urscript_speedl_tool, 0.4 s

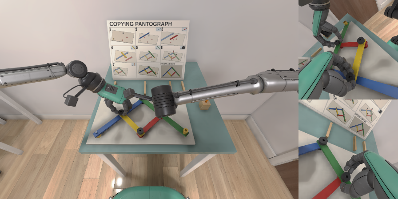R 51 416 284, 0 100 0, 31 0 95, 30, tips 15 24 125, 24 69 125, 7 69 125, -10 40 66, -21 39 59. L -120 417 285, -1 100 0, -100 -1 5, 16, tips 17 -31 124, 24 -62 125, 6 -62 125, -10 -40 62, -21 -40 56. Base. Head 0 40. Camera 474, 0 77 64, 100 0 0

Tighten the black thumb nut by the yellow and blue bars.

speedl(in_tool([0.000, 0.000, 0.000, 0.00, 0.00, 0.00]), a=5) # right
rq_move(177) # right
set_thumb([0.000, 0.000, 0.000]) # right
set_index([0.000, 0.000, 0.000]) # right
set_middle([0.000, 0.000, 0.000]) # right
set_ring([0.000, 0.000, 0.000]) # right
set_little([0.000, 0.000, 0.000]) # right
speedl(in_tool([-0.003, -0.002, 0.002, 0.01, -0.01, 1.89]), a=5) # left
rq_move(253) # left
set_thumb([-0.001, 0.001, 0.000]) # left
set_index([0.002, 0.000, 0.000]) # left
set_middle([-0.001, 0.002, -0.001]) # left
set_ring([0.000, 0.000, -0.005]) # left
set_little([-0.001, -0.001, -0.006]) # left
set_base([0.000, 0.000, 0.000])
set_head([0.00, 0.00])
